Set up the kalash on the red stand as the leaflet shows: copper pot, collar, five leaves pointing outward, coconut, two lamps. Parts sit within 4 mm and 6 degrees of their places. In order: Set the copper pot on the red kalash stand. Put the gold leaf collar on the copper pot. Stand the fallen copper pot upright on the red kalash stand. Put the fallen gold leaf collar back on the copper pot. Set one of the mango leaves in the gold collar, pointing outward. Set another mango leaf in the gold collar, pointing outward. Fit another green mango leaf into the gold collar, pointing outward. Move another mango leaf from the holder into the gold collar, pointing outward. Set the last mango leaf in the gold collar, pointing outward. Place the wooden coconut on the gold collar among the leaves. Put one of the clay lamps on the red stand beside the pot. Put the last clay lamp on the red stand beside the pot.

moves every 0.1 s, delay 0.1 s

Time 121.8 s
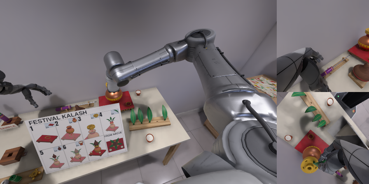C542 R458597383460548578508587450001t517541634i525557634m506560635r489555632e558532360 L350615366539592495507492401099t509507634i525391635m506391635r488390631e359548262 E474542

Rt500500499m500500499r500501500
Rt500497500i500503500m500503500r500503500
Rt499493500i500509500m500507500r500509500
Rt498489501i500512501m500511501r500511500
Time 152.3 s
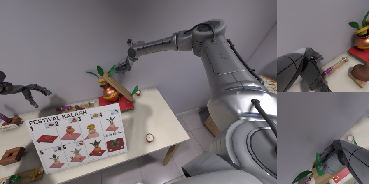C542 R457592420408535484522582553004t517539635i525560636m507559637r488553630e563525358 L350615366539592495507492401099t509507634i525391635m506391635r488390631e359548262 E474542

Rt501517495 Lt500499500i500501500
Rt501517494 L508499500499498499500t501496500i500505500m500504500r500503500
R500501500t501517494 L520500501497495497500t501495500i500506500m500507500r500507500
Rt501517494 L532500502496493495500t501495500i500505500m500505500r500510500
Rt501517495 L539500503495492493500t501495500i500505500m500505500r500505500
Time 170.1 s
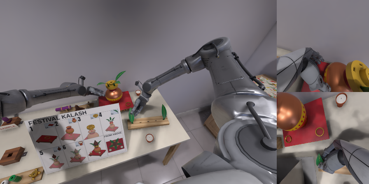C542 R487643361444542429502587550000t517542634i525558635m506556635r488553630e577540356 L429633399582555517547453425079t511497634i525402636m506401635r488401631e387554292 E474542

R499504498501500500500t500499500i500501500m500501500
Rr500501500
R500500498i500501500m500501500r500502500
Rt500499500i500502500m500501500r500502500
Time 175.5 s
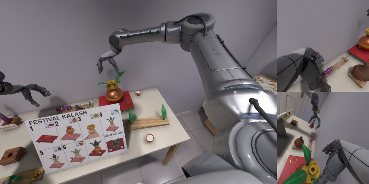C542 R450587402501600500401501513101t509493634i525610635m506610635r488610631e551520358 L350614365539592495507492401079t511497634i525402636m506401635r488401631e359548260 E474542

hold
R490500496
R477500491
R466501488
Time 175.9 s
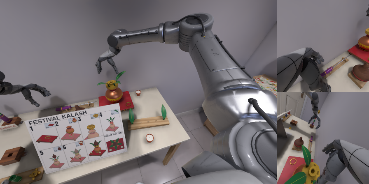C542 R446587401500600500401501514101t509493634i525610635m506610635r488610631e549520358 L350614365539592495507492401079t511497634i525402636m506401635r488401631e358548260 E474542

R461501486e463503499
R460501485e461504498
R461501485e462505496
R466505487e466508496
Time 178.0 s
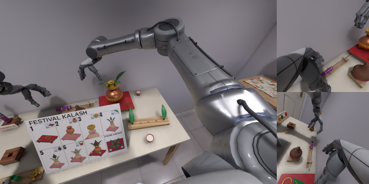C542 R422592392500600500401500514101t509493634i525610635m506610635r488610631e527524357 L351615365539592495507492401079t511497634i525402636m506401635r488401631e359548260 E474542

R536492511e524498504
R542498514e530502504
R542500514e529505504
R540502513e527507503
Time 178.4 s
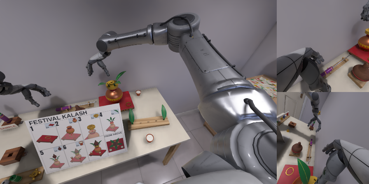C542 R437589397500600500401500513101t509493634i525610635m506610635r488610631e538520358 L351614365539592495507492401079t511497634i525402636m506401635r488401631e359548260 E474542

R535505511t500501500i500499500r501499500e523508502
R525514507i500498500m500499500e514511502
R513519504500500500500t500501500r500499500
R505524500
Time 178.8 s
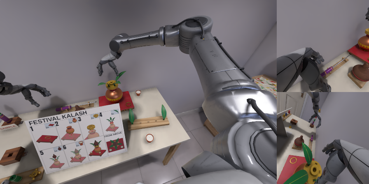C542 R449593402499600500401499513099t509494634i525608635m506609635r489609631e550522358 L350614365539592495507492401079t511497634i525402636m506401635r488401631e358548260 E474542

R502525499m500499500
R501524499
R501523499
R501520498e493512502
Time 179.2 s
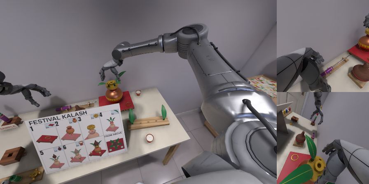C542 R450604402500600500401500513098t509494634i525608635m506608635r488609631e550528359 L351614365539592495507492401079t511497634i525402636m506401635r488401631e359548260 E474542

R501517498t500502500i500498500m500498500r500498500e493511502
R500515499t500505501e493512502
R501515499t500513502i500493501m500496500r500498500e493511502
R501509499t500502500i500499500m500499500
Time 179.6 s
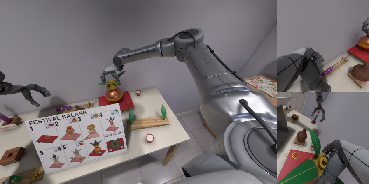C542 R450612402500600500401500513093t510497634i525606635m506607635r488607631e549532360 L351614365539592495507492401079t511497634i525402636m506401635r488401631e359548260 E474542

Rt500497499i500501500
hold
hold
hold
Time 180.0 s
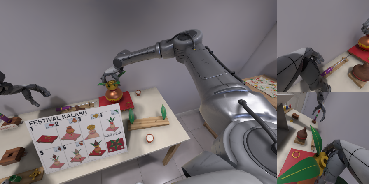C542 R450614402500600500401500513093t510496634i525606636m506606635r488607631e548533360 L351615365539592495507492401079t511497634i525402636m506401635r488401631e359548260 E474542

Rt500502500i500499500m500498500r500498500
Rt501505500i500496500m500495500r500495500
Rt501505500i500496500m500495500r500495500
Rt501505500i500496500m500495500r500495500
Rt500500501i500496500m500499500r500495500
Ri500496500r500495500
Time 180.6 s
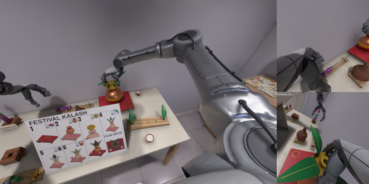C542 R450614402500600500401500513085t510500634i525601636m506602635r488601631e548533360 L351615365539592495507492401079t511497634i525402636m506401635r488401631e359548260 E474542

Ri500496500r500495500
Rt500510500m500497500r500498500
Rt501530499i499488501m500492500
Rt503546494i499477499m500487499
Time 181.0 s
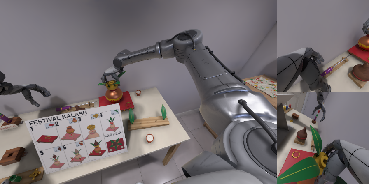C542 R450614402500600500401500513084t510500634i525598635m506601635r489595631e548533360 L351615365539592495507492401079t511497634i525402636m506401635r488401631e359548260 E474542

Rt503548493i498472499m500484499
R501498499t503547492i498470498m500482499r500492500
R501497499t503547491m500482498
R501497498500503500500t503547491r500492500
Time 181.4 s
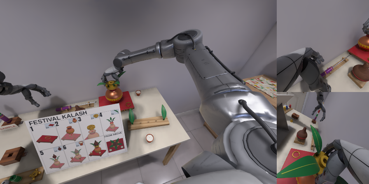C542 R450614402500600500401500513079t511504634i525598636m506600635r488595631e548533360 L351615365539592495507492401079t511497634i525402636m506401635r488401631e359548260 E474542

R501498498500506500500t503548491
R501498499500510500500t503548491
R500499499500513500500t503548491
R500499499501516500500t503548491
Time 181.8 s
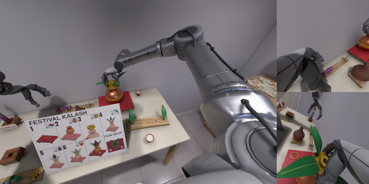C542 R450613402500600500403500525079t511504634i525598636m506600635r488594631e548530360 L351615365539592495507492401079t511497634i525402636m506401635r488401631e359548260 E474542

R500499498501517500500t503548491
R500498498500518501500t503548491e493494499
R501499498500518501500t503548491
R501500498500518500500t503548491
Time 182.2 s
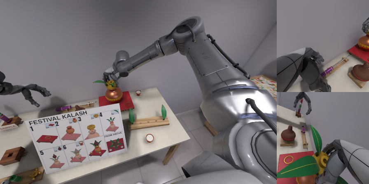C542 R450613402500600500413500549079t511504634i525598636m506600635r488594631e546524359 L351614365539592495507492401079t511497634i525402636m506401635r488401631e359548260 E474542

R501500499500518500500t503548491
R500499499500517501500t502548491
R500499499500517501500t502548491r501493500
R500499500500518500500t502548491
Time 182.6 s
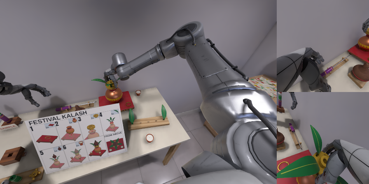C542 R449613402499600500428499570079t511504634i525598636m506600635r488594631e548528359 L351614365539592495507492401079t511497634i525402636m506401635r488401631e359548260 E474542

R500499499500518500500t502548491e487504501
R501499499500517500500t502548491
R501499499501517500500t502548491
R501499499500518500500t502548491
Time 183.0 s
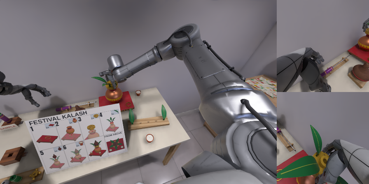C542 R449613402499600500450499586079t511504634i526598636m506600635r489594631e545529360 L351615365539592495507492401079t511497634i525402636m506401635r488401631e359548260 E474542

R501499500500518500500t502548491
R501499500500517499500t502548491e481501499
R500499499500517499500t502548491
R500498499500518500500t502548491
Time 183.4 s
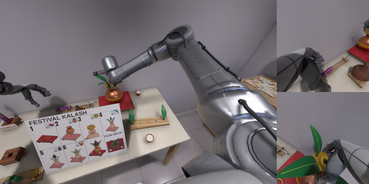C542 R449613403499600500475500597079t511504634i526598636m506600635r489594631e540530360 L351614365539592495507492401079t511497634i525402636m506401635r488401631e359548260 E474542

R501499499500518500500t502548491
R502499500500518499500t502548491
R501499500500517499500t502548491e479501497
R500499500501516500500t502548491
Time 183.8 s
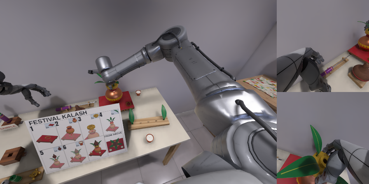C542 R449613403499600500502500600079t511504634i526598636m506600635r489594631e534531359 L351614365539592495507492401079t511497634i525402636m506401635r488401631e359548260 E474542

R501498500501514500500t502548491
R501498499500511499500t502548491m501483498
R501498499500508499500t502548491
R501499499500504500500t502548492
